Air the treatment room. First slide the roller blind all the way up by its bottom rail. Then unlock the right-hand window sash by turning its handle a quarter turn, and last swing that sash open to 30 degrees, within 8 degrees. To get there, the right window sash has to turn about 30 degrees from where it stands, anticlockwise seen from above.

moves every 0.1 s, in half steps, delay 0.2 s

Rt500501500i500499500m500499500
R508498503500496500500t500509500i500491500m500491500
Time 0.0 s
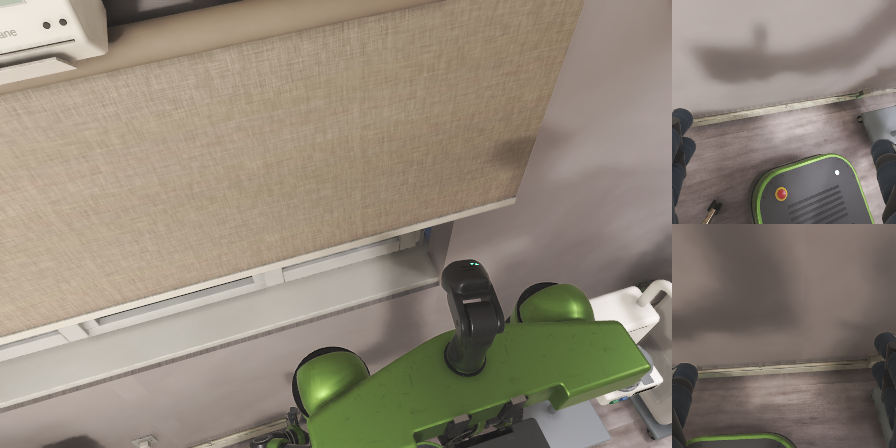C553 R576942402475562574595501532126t500425646i512574647m488574647e552845343 L455942373524573564596474495126t500575645i512426647m488426647e492854324

R515498512500492498500t500512500i500488500m500488500
R527494528503484494500t500511499i500489499m500489499
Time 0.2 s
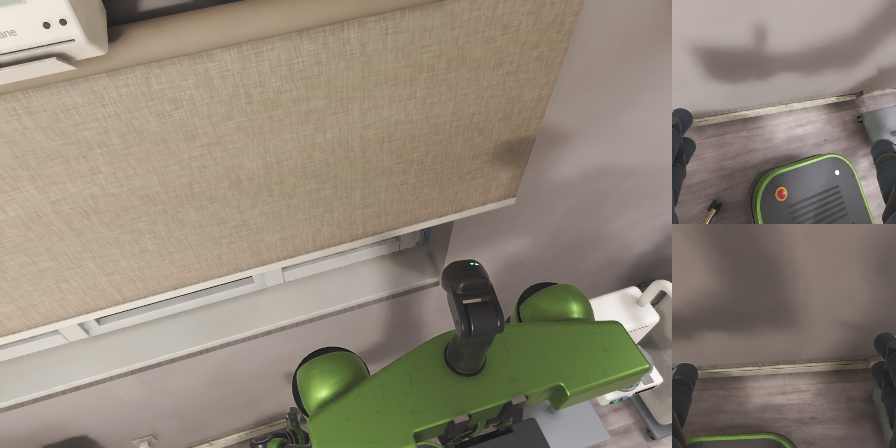C553 R576942402475562574595501532126t500426646i512572647m488572647e552845343 L455942373524573564596474495126t500575645i512426647m488426647e492854324

R532490546503474490500t500510499i500490499m500490499 L502498498
R534482569505466489500t500511500i500489500m500489500
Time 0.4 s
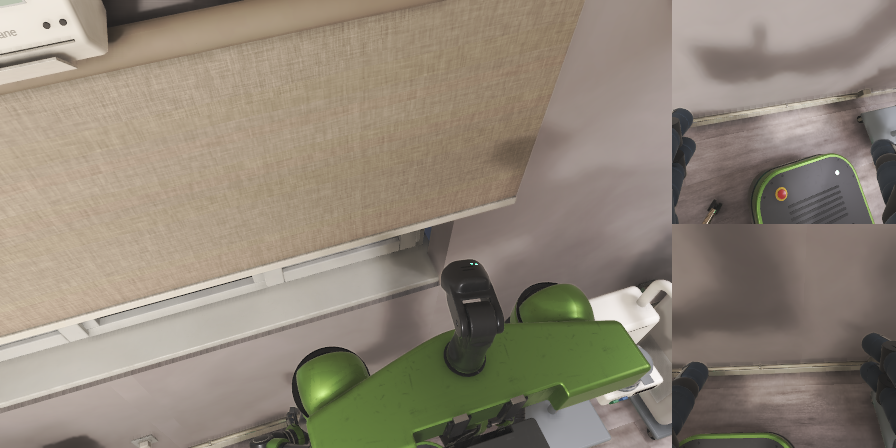C553 R578941405472562573593499536108t500437646i512561647m488561647e556846341 L455942373524573564596474495126t500575645i512426647m488426647e492854324

R525474590506462487500t500512500i500488500m500488500
R507464604506460483500t500512500i500488500m500488500
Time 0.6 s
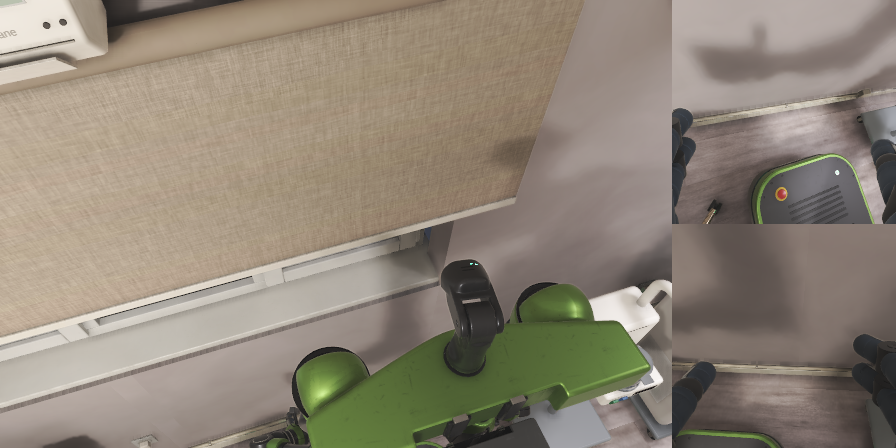C553 R580940408469563571590496543099t500441645i512557646m488557646e559847340 L455942373524573564596474495126t500575645i512426647m488426647e492854324

R484454609507462479500t500512500i500488500m500488500
R461442604510464473500t500512500i500488500m500488500
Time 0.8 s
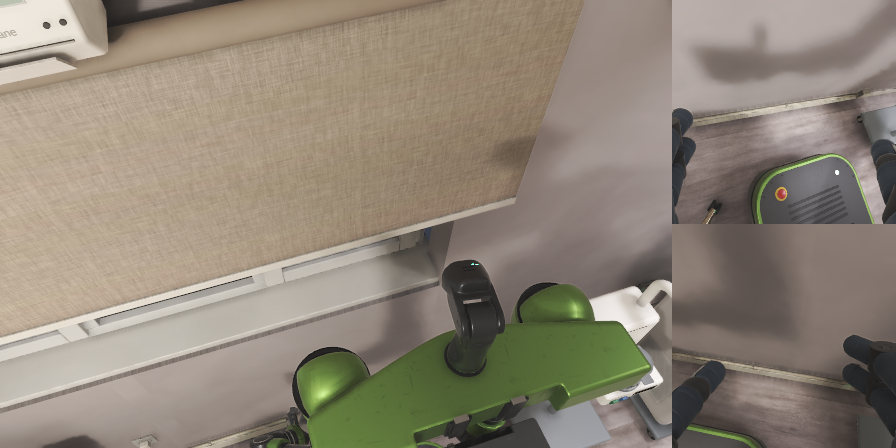C553 R583938417463563568584491553084t500449645i512550647m488550647e568849339 L455942373524573564596474495126t500575645i512426647m488426647e492854324

R441432595512470469500t500512500i500488500m500488500 L500500500
R427424579516474468500t500504500i500497500m500497500
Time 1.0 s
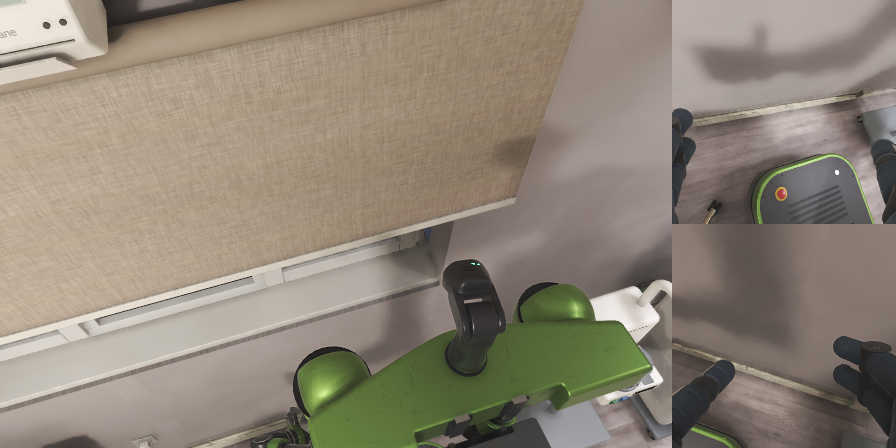C553 R581934427460565565576485563069t500456645i512542647m488542647e575851339 L455942373524573564596474495126t500575645i512426647m488426647e492854324

R419416562520480466500t500514497i500489498m500489498
R416408544524484467500t500503500i500498500m500498500
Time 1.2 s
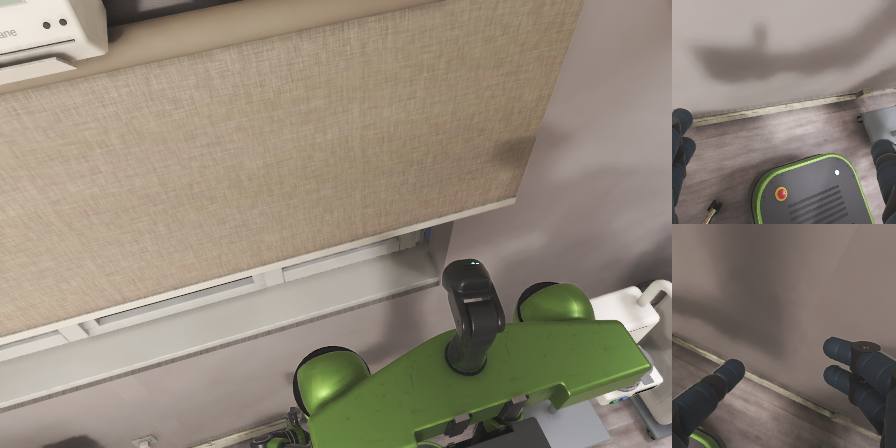C553 R575928435460566563568475569055t500463646i512536647m488536647e581852339 L455942373524573564596474495126t500575645i512426647m488426647e492854324

R414402529528488467500t500514497i500489498m500489498
R415396515532492470500t500500501i500500501m500500501
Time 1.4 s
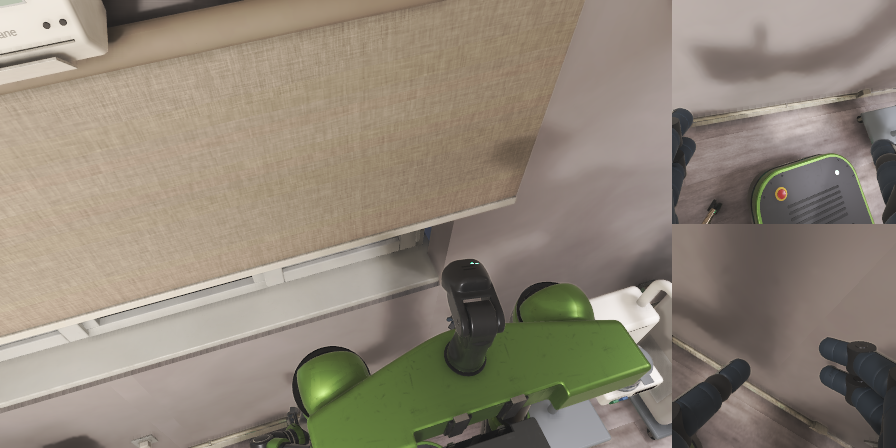C553 R568920441464567565560463571045t500469644i512532646m488532646e585851337 L455942373524573564596474495126t500575645i512426647m488426647e492854324

R419392504534494472500t500497501
R422390494537494477500
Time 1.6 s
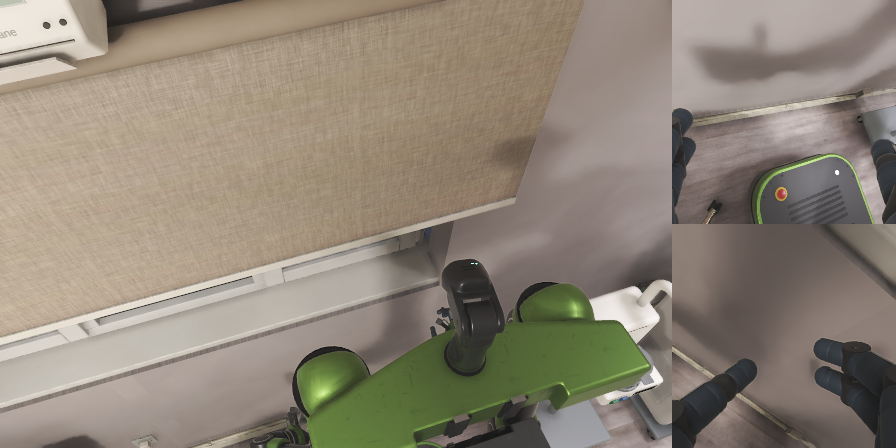C553 R560911444468565569553451569037t500474644i512528645m488528645e589851334 L455942373524573564596474495126t500575645i512426647m488426647e492854324

R427390491539494481500
R429390489542494483500
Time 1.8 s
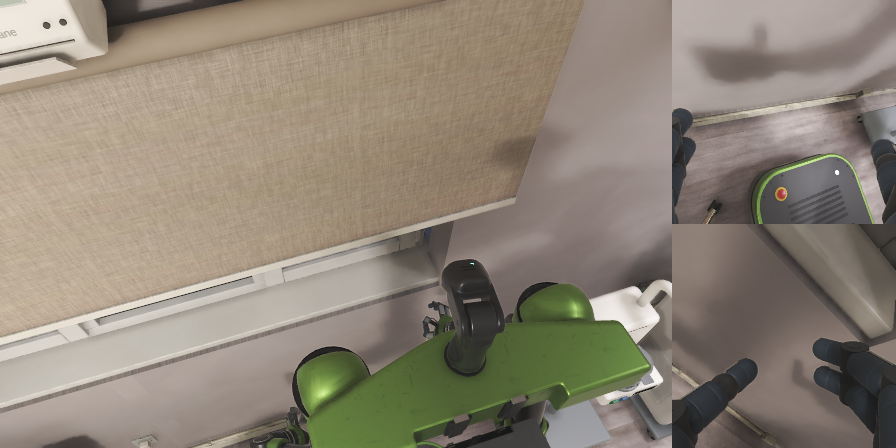C553 R553901444473560576547439564043t500470645i512530646m488530646e595850331 L455942373524573564596474495126t500575645i512426647m488426647e492854324

R433392487542494485500
R433394487544494487500
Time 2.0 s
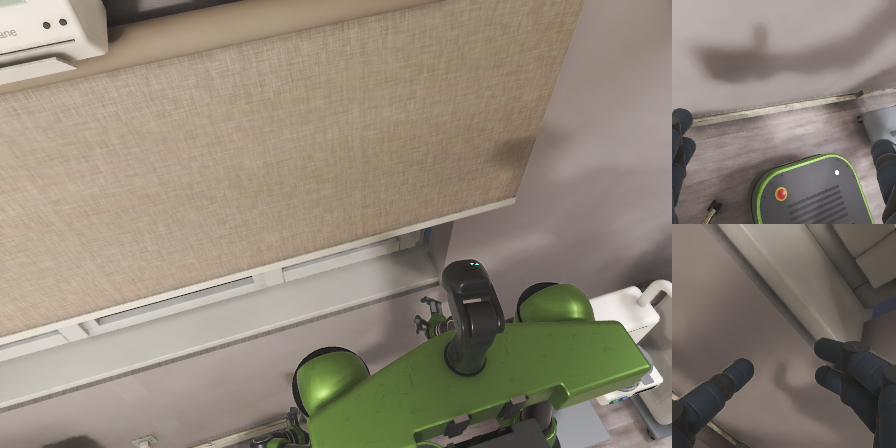C553 R546891444475552582541429557045t500469645i512531647m488531647e601849329 L455942373524573564596474495126t500575645i512426647m488426647e492854324

R435398488546494490500
R437402488546496490500
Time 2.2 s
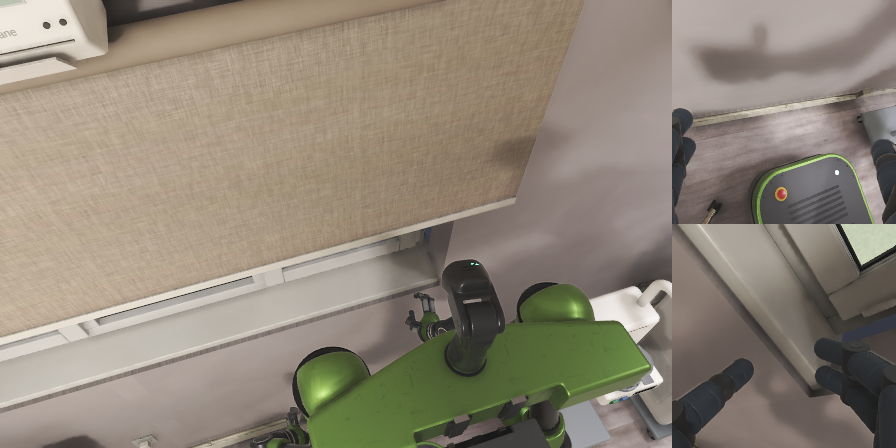C553 R540881443476541588537420548045t500469645i512531647m488531647e607848330 L455942373524573564596474495126t500575645i512426647m488426647e492854324

R439404490545496492500
R437406490545498494500
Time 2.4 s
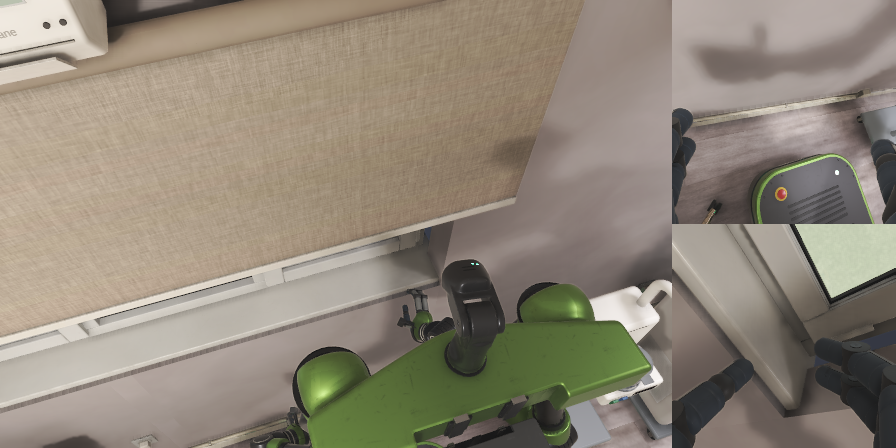C553 R532869442475526593532411533045t500468645i512531647m488531647e613848336 L455942373524573564596474495126t500575645i512426647m488426647e492854324

R437408490547498496500
R437410486547498496500
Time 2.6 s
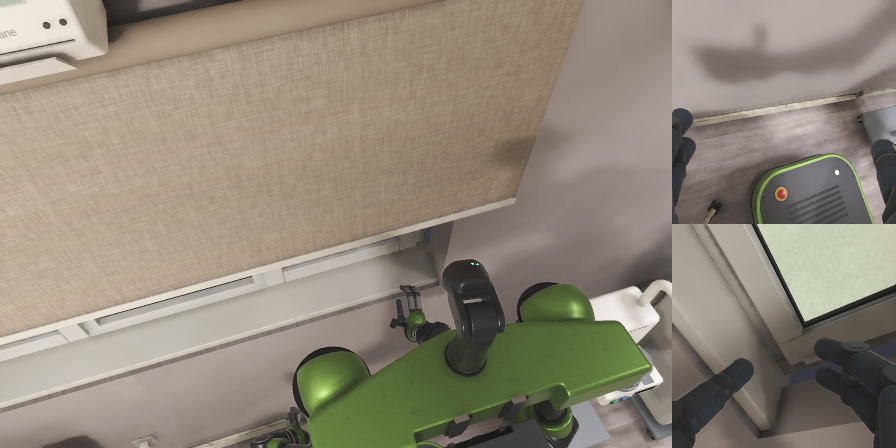C553 R528863441475517595530408524045t500468645i512531647m488531647e614848338 L455942373524573564596474495126t500575645i512426647m488426647e492854324

R439412486547500498500
R440412482547500498500
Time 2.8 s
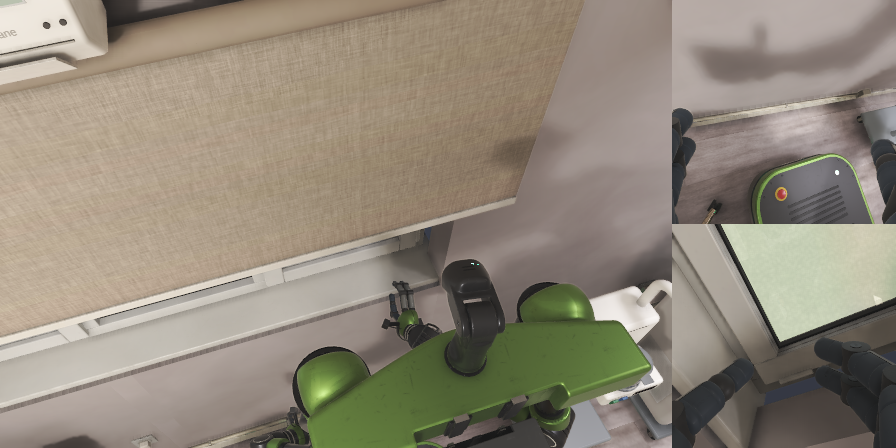C553 R522854440475503597529405511045t500468645i512531647m488531647e614849343 L455942373524573564596474495126t500575645i512426647m488426647e492854324

R440412482546502500500
R440410478546502500500
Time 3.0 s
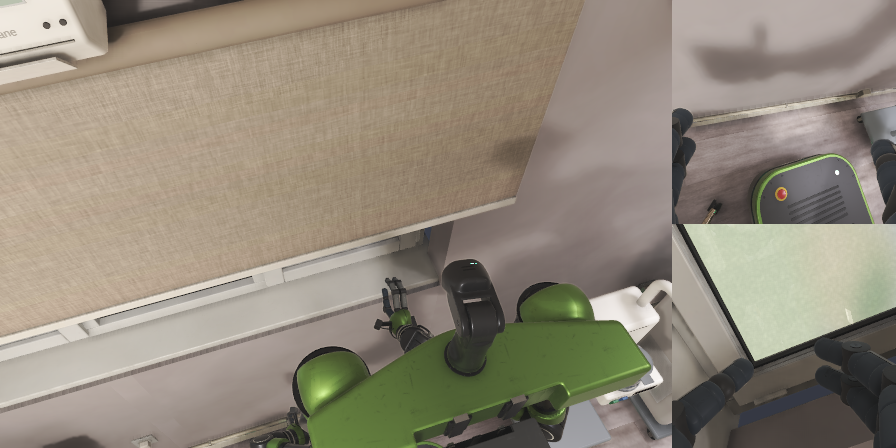C553 R515844439475486596528404493045t500468645i512531647m488531647e611851349 L455942373524573564596474495126t500575645i512426647m488426647e492854324

R441412476546502500500
R439412472546504500500
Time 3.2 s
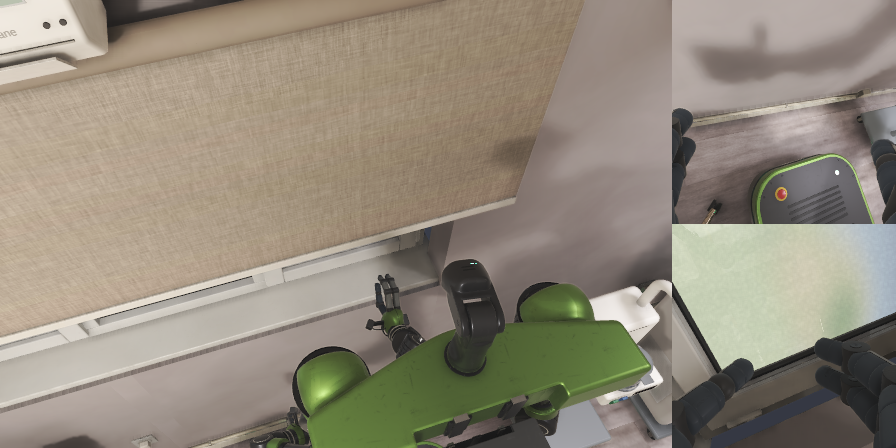C553 R511837438475476594528406483045t500468645i512531647m488531647e609852351 L455942373524573564596474495126t500575645i512426647m488426647e492854324

R440412468546504500500
R442412464546504500500
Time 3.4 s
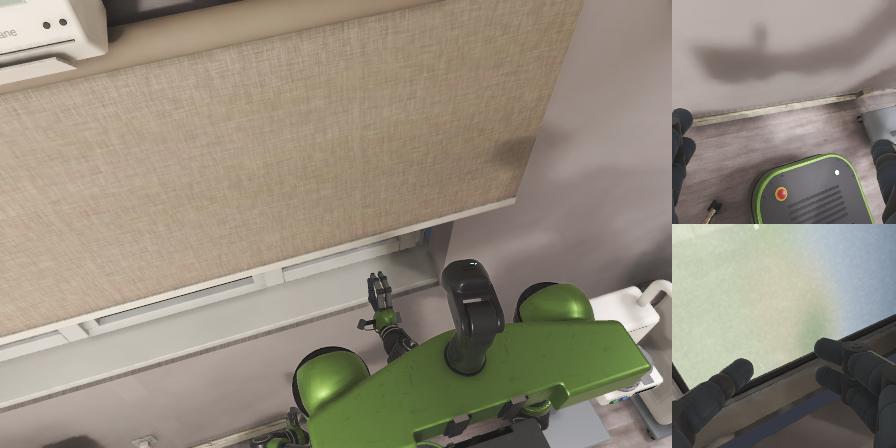C553 R505829435476462589528409469045t500468645i512531647m488531647e605853354 L455942373524573564596474495126t500575645i512426647m488426647e492854324

R442412462546504500500
R445416461544506500500
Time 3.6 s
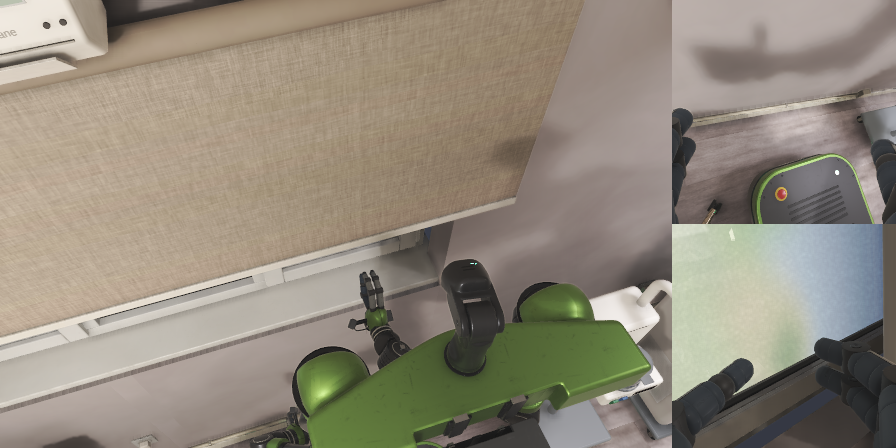C553 R500821432477450583527414456045t500468645i512531647m488531647e599854356 L455942373524573564596474495126t500575645i512426647m488426647e492854324

R449424461540506499500
R460438465534506498500
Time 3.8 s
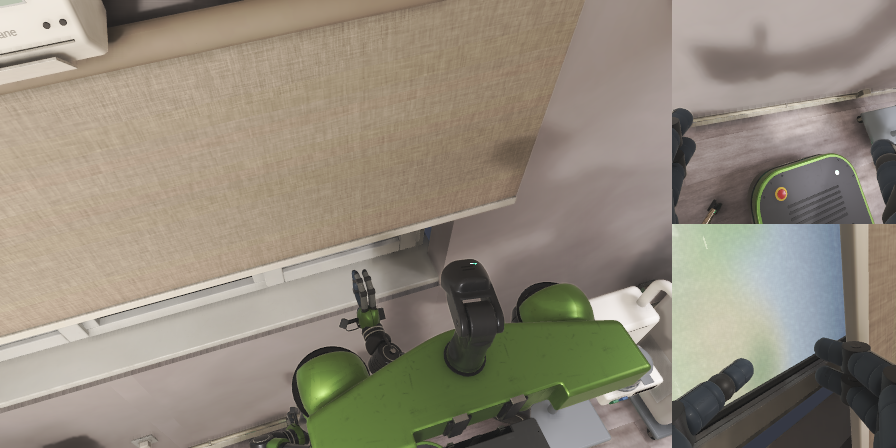C553 R494812429478438576526422444045t500468645i512531647m488531647e594854358 L455942373524573564596474495126t500575645i512426647m488426647e492854324

R469454472526504499500
R484470482516502500500
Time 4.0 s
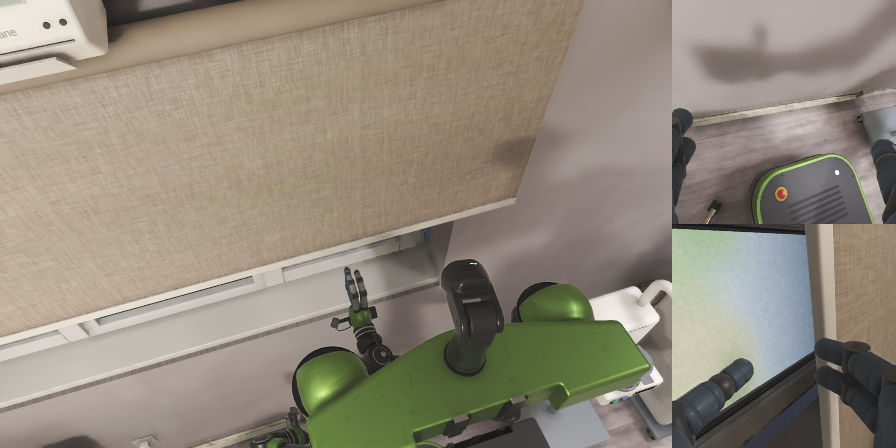C553 R489806425480429568525429434045t500468645i512531647m488531647e588854359 L455942373524573564596474495126t500575645i512426647m488426647e492854324

hold
R501494496
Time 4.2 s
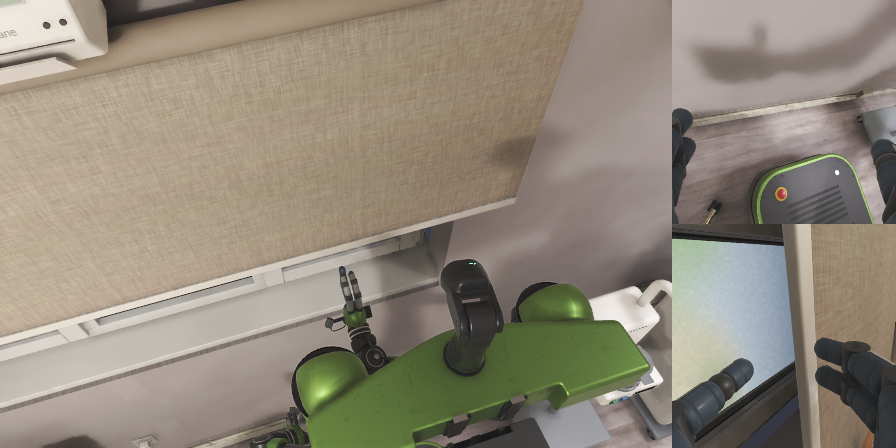C553 R486801423481424562523435428045t500468645i512531647m488531647e583854360 L455942373524573564596473495126t500575645i512426647m488426647e492854324

hold
hold
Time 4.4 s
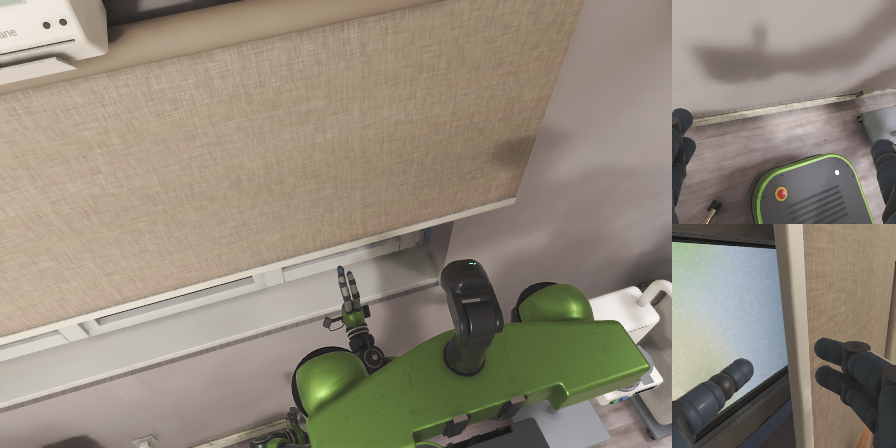C553 R486800422481423561523436427045t500468645i512531647m488531647e583854360 L455942373524573564596473495126t500575645i512426647m488426647e492854324

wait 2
R504500499
R506498497
R506498497
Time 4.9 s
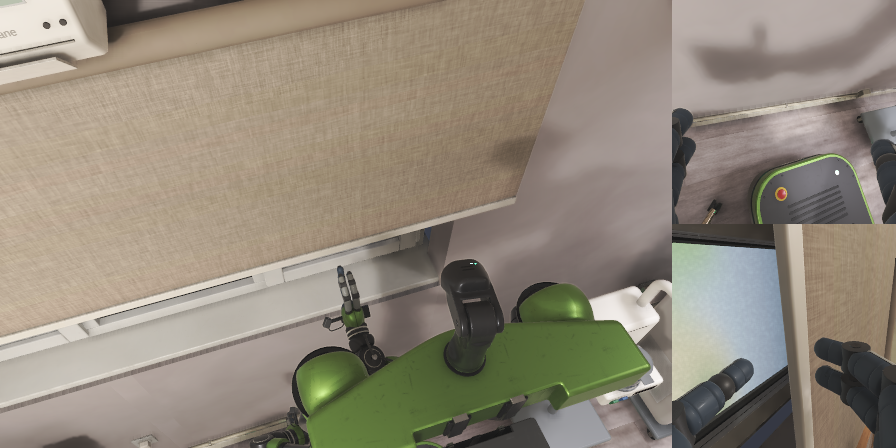C553 R486800422480423561524436427045t500468645i512531647m488531647e583854360 L455942373524573564596473495126t500575645i512426647m488426647e492854324

hold
hold
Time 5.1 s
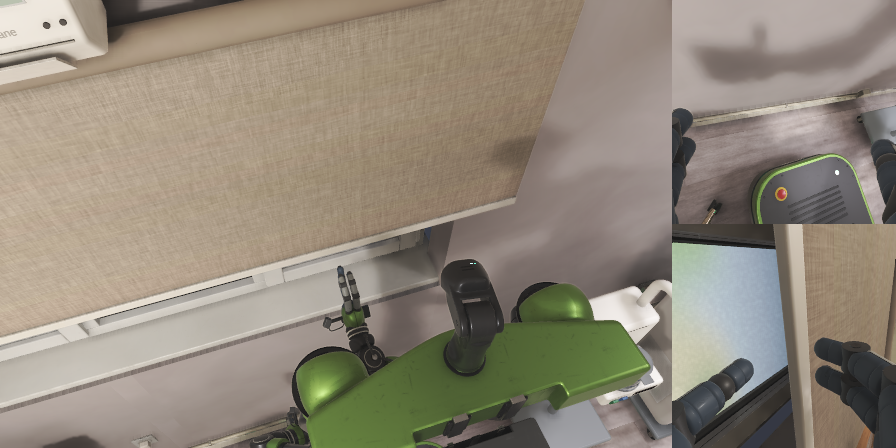C553 R486800422480423561523436427045t500468645i512531647m488531647e583854360 L455942373524573564596473495126t500575645i512426647m488426647e492854324

R502498498i500499500m500499500
R502488502t500505500i500495500m500495500
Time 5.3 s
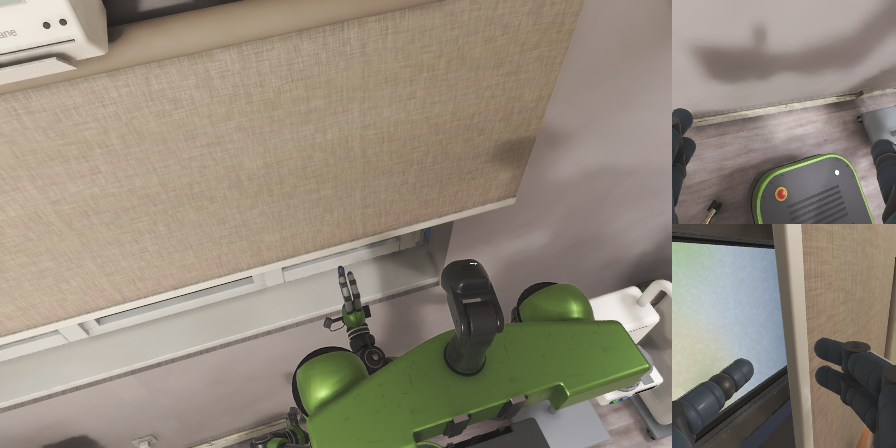C553 R486800422480423561524436427045t500468645i512531647m488531647e583854360 L455942373524573564596474495126t500575645i512426647m488426647e492854324

R499476508
R498460518t500505500i500495500m500495500
R495450524t500505500i500495500m500495500
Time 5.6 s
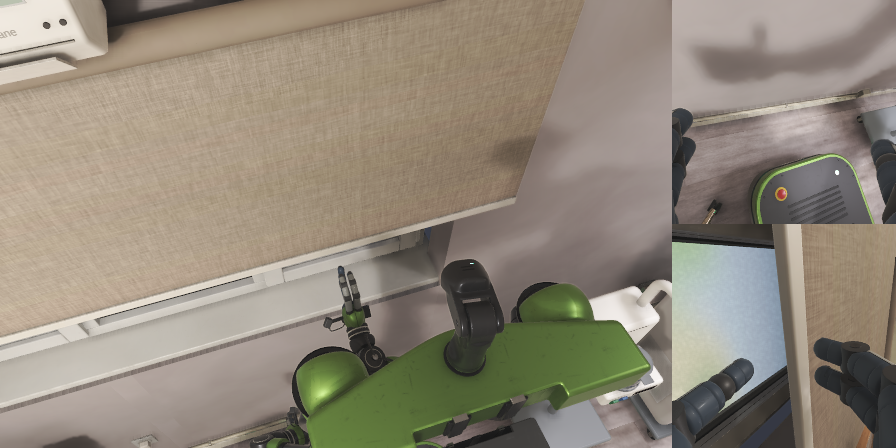C553 R486800422480423561524436427043t500469645i512529647m488529647e583854360 L455942373524573564596474495126t500575645i512426647m488426647e492854324

R492448527t500505500i500495500m500495500
R492452527500502500500t500504500i500495500m500495500
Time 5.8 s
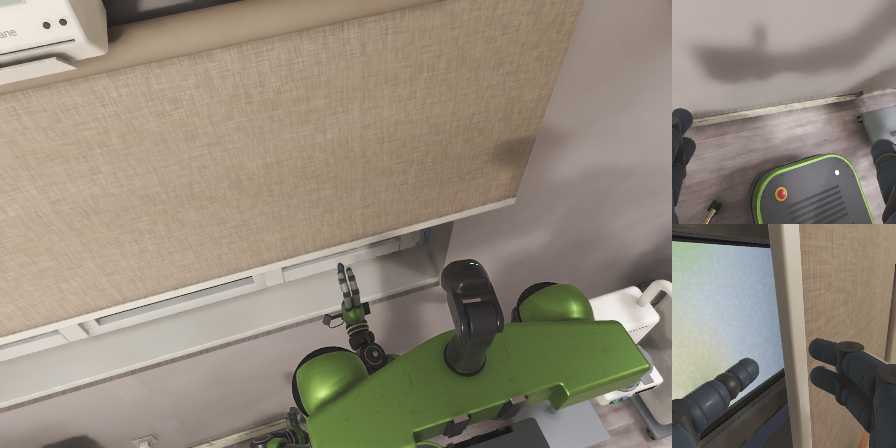C553 R486796424480423561523436427035t500474645i512525647m488525647e580854361 L455942373524573564596474495126t500575645i512426647m488426647e492854324

R495460524t500504500i500495500m500495500
R498468518t500504500i500495500m500495500
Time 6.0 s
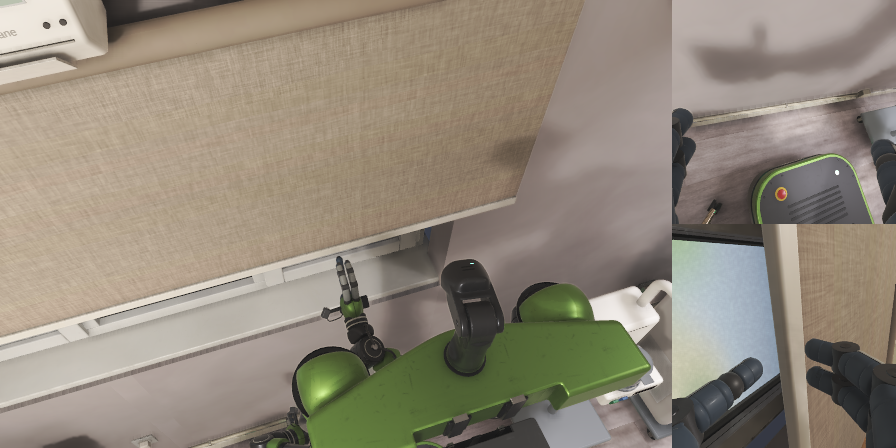C553 R485792426481423561524436427030t500476645i512523647m488523647e579854361 L455942373524573564596474495126t500575645i512426647m488426647e492854324

R501480510t500504500i500495500m500495500
Rt500504500i500495500m500495500
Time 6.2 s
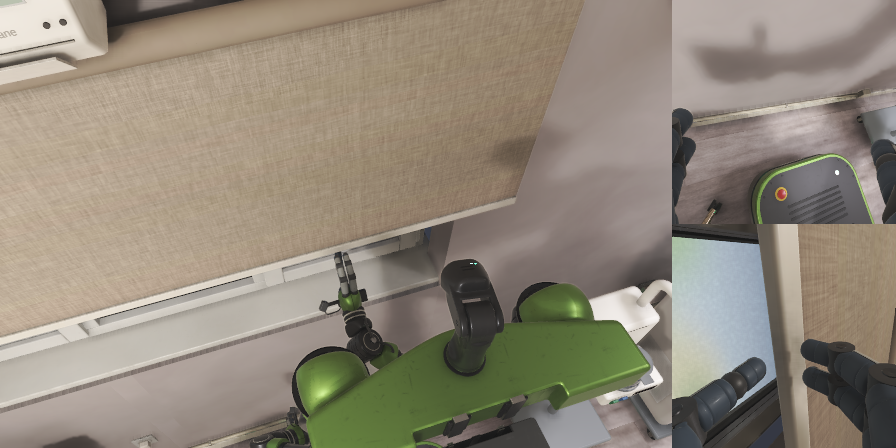C553 R484788429481423561523436427025t500479645i512520647m488520647e576853362 L455942373524573564596473495126t500575645i512426647m488426647e492854324

Rt500504500i500495500m500495500
Rt500504499i500496499m500496499
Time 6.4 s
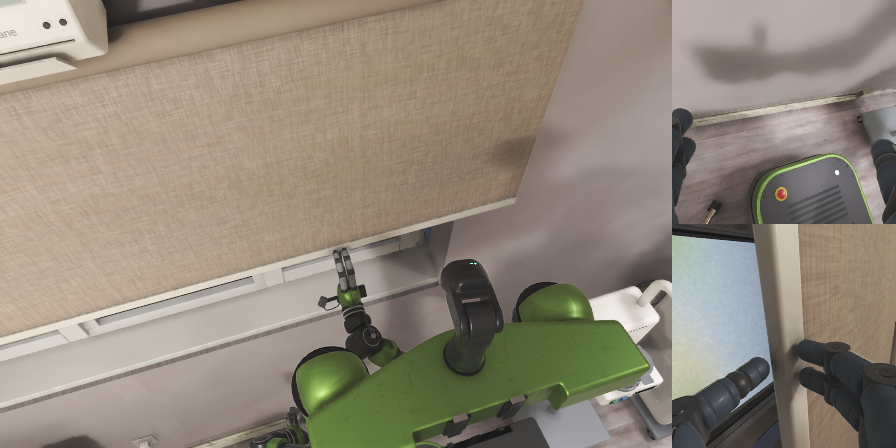C553 R484786430481423561523436427019t500481645i512517647m488517647e575853363 L455942373524573564596473495126t500575645i512426647m488426647e492854324

Rt500505498i500496498m500496498
Rt500507498i500495498m500495498
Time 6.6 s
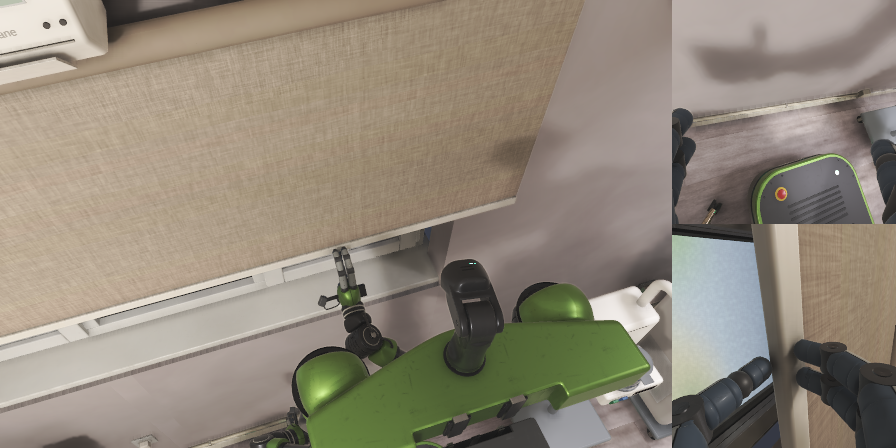C553 R484786430481423561523436427016t500482646i512516647m488516647e575853363 L455942373524573564596473495126t500575645i512426647m488426647e492854324

hold
R502496500t500506498
R502484500
R502466500
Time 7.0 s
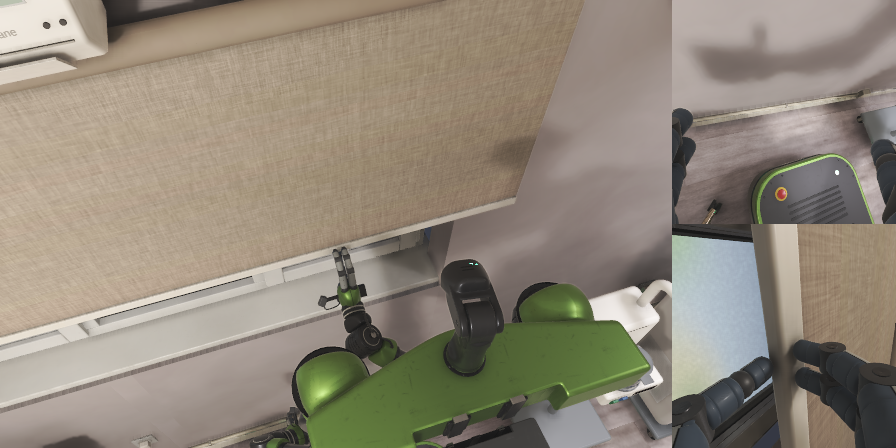C553 R484786430481423561523436427015t500484645i512515647m488515647e575853363 L455942373524573564596473495126t500575645i512426647m488426647e492854324

R502436500
R502404500
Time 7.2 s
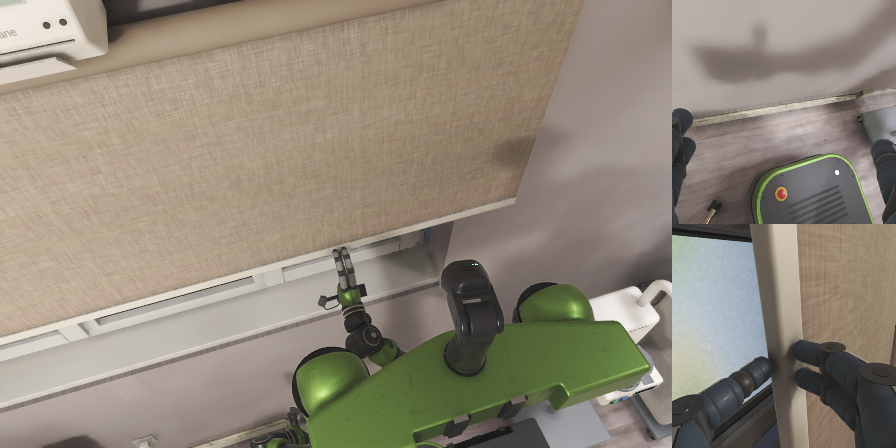C553 R484786430481424562523435427015t500483645i512514646m488514646e574853363 L455942373524573564596474495126t500575645i512426647m488426647e492854324

R502376502
R502362502
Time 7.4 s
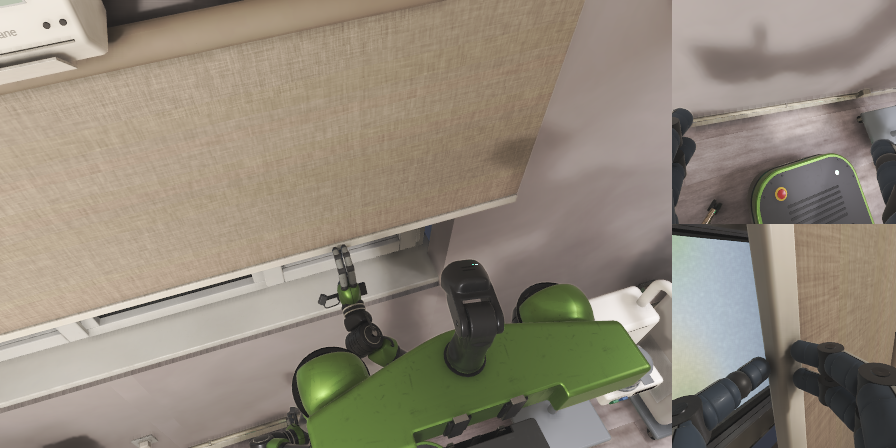C553 R484781430480424562522435427015t500481645i512513646m488513646e573853363 L455942373524573564596474495126t500575645i512426647m488426647e492854324

R502352502
R502350502
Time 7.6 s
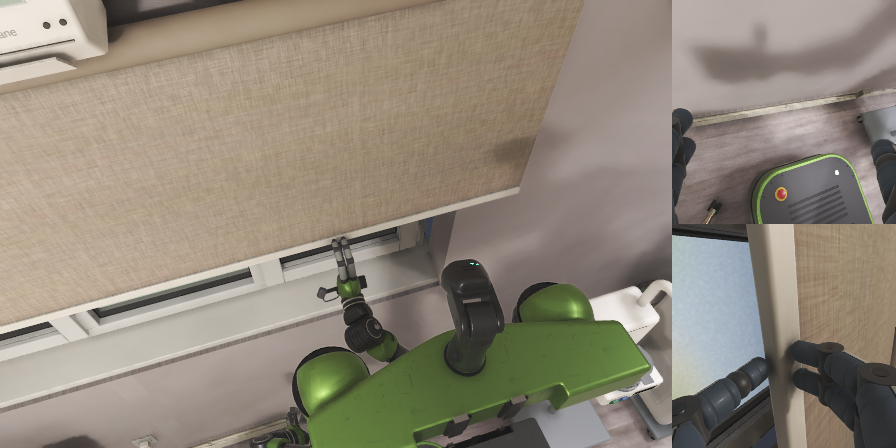C553 R484772430480424562522435428015t500481645i512513646m488513646e569852364 L455942373524573564596474495126t500575645i512426647m488426647e492854324

R502350502
R502350502
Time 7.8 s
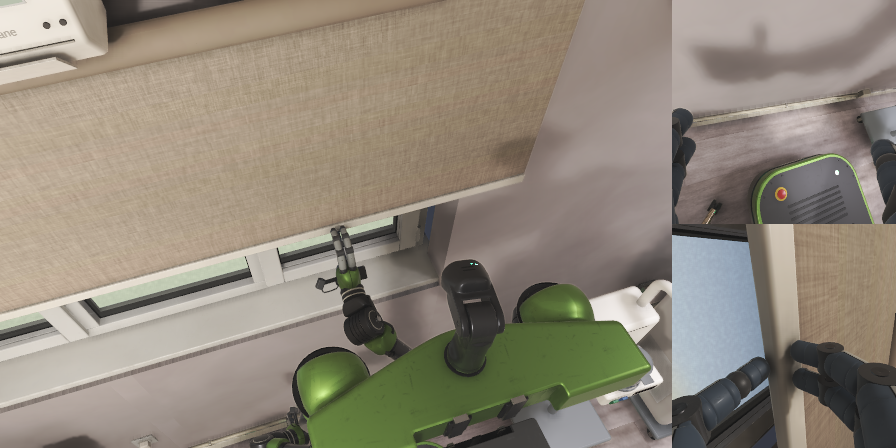C553 R484760430480424562522435428015t500481645i512513646m488513646e562850366 L455942373524573564596474495126t500575645i512426647m488426647e492854324

R502350502
R502350502
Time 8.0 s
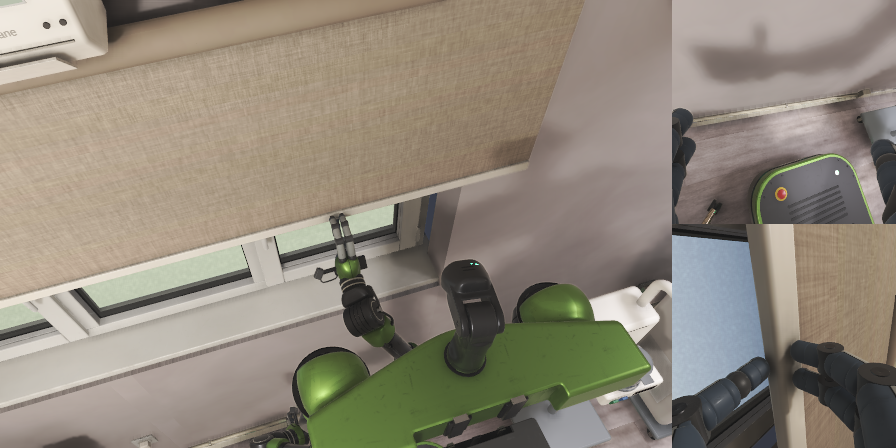C553 R484748430480424562522435428015t500481645i512513646m488513646e553847368 L455942373524573564596474495126t500575645i512426647m488426647e492854324

R502350502
R502350502
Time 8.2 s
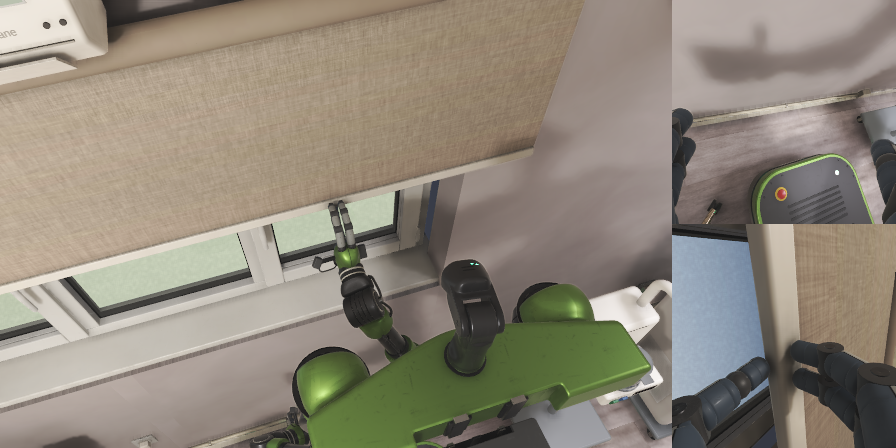C553 R484736430481424562522435428015t500481645i512513646m488513646e544842371 L455942373524573564596474495126t500575645i512426647m488426647e492854324

R502350502
R502350502
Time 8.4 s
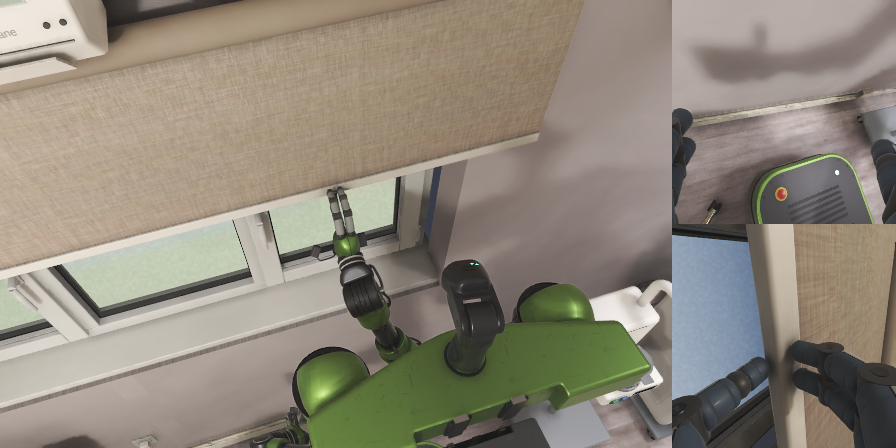C553 R484724430481424562522435428015t500481645i512513646m488513646e535835373 L455942373524573564596474495126t500575645i512426647m488426647e492854324

R502350502
R502352502
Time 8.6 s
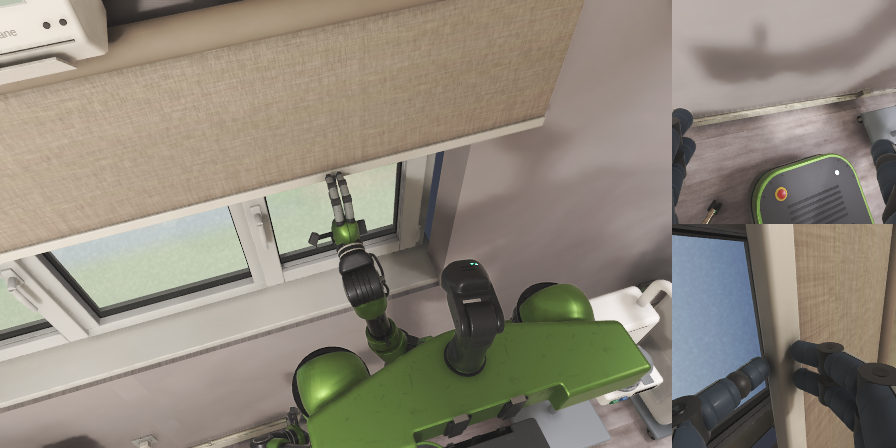C553 R484712430481424562522435428015t500481645i512513646m488513646e525827375 L455942373524573564596474495126t500575645i512426647m488426647e492854324

R502352502
R502352502
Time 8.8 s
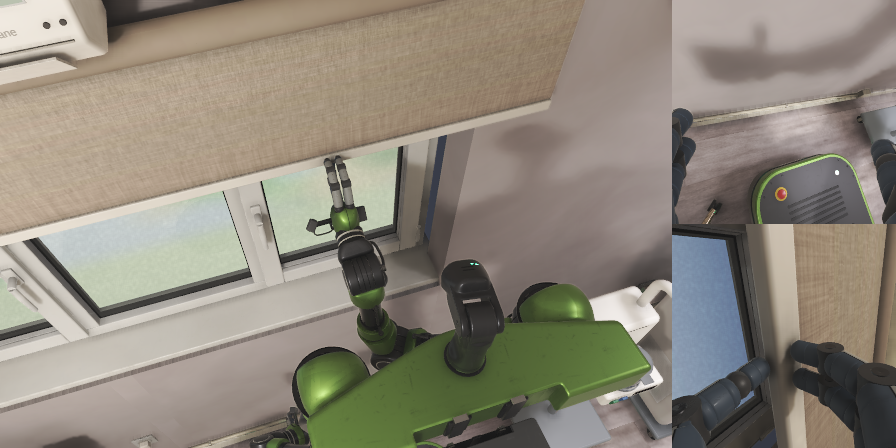C553 R484700430481424562522435428015t500481645i512513646m488513646e517818377 L455942373524573564596474495126t500575645i512426647m488426647e492854324

R502350502
R502352502
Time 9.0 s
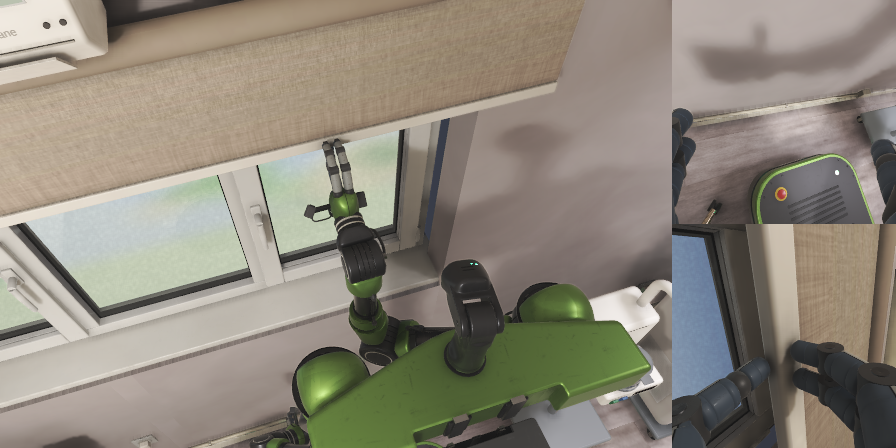C553 R484688430481424562522435428015t500481645i512513646m488513646e510807379 L455942373524573564596474495126t500575645i512426647m488426647e492854324

R502352502
R502356502
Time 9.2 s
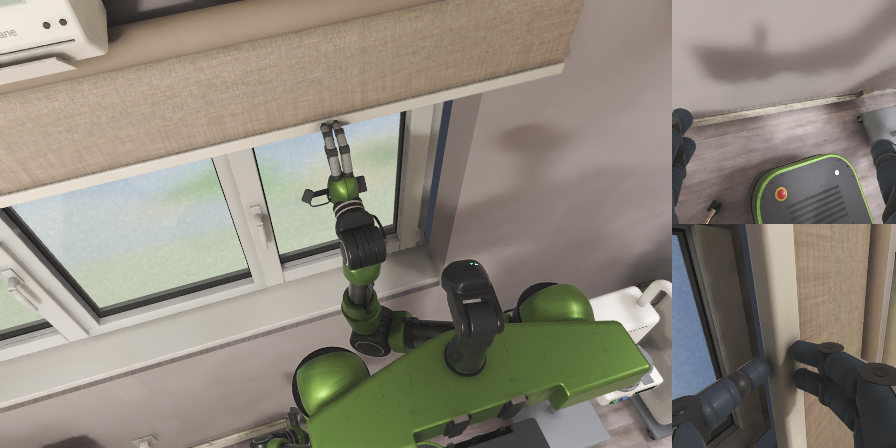C553 R484676430481424562522435428015t500481645i512513646m488513646e505796381 L455942373524573564596474495126t500575645i512426647m488426647e492854324

R502368502
R502384502
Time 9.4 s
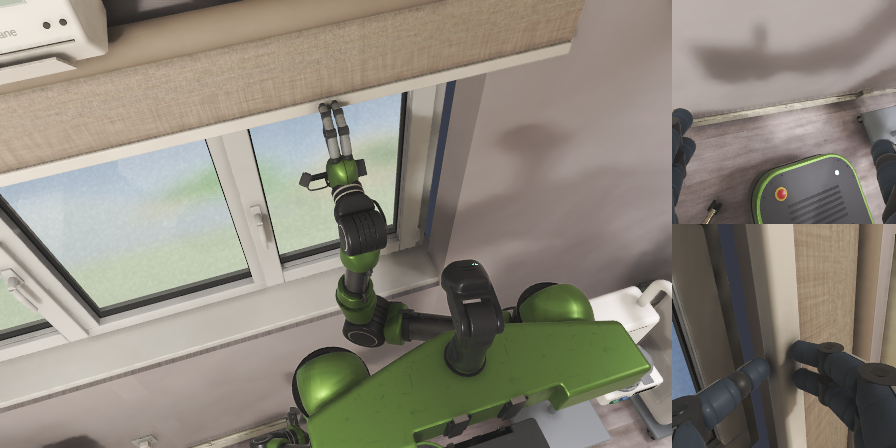C553 R484664430481424562522435428015t500481645i512513646m488513646e501784382 L455942373524573564596474495126t500575645i512426647m488426647e492854324

R502406502
R502424502
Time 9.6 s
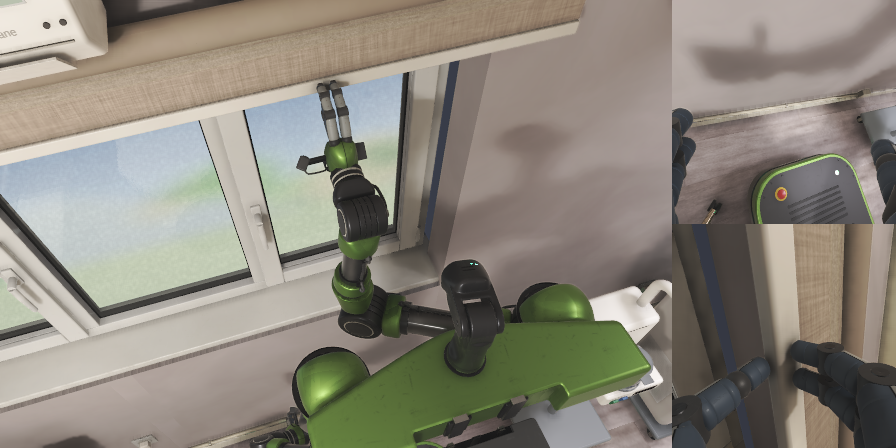C553 R484652430481424562522435428015t500481645i512513646m488513646e498769382 L455942373524573564596474495126t500575645i512426647m488426647e492854324

R502438502
R502448502
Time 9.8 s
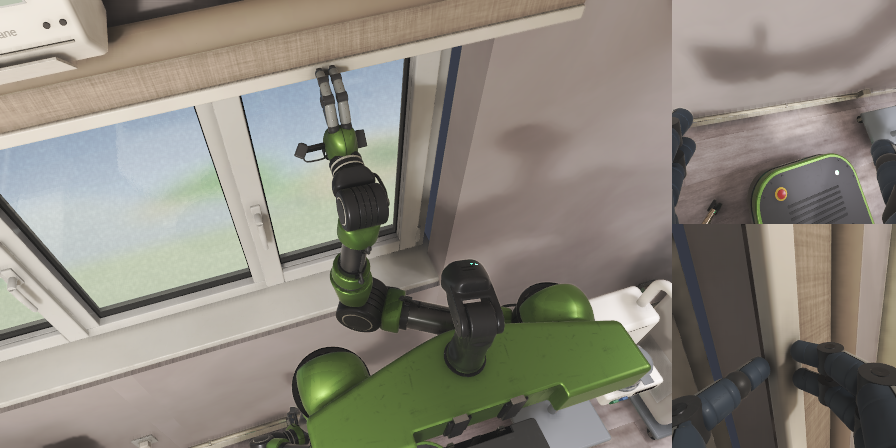C553 R484647430481424562522435428015t500481645i512513646m488513646e498765382 L455942373524573564596474495126t500575645i512426647m488426647e492854324

R502460502
hold
